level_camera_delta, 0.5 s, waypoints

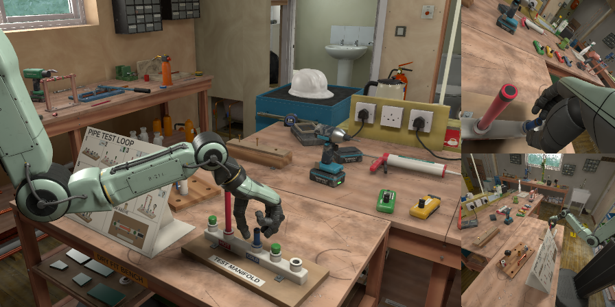R 55 548 862, -1 100 -5, 94 3 35, 33, tips 20 30 148, 31 82 150, 8 81 150, -13 48 78. Base. Camera 1516, -1 37 93, 100 2 0

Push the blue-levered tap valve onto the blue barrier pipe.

R507434536500511499516t500492500i500508500m500509500r500500500 B500500500
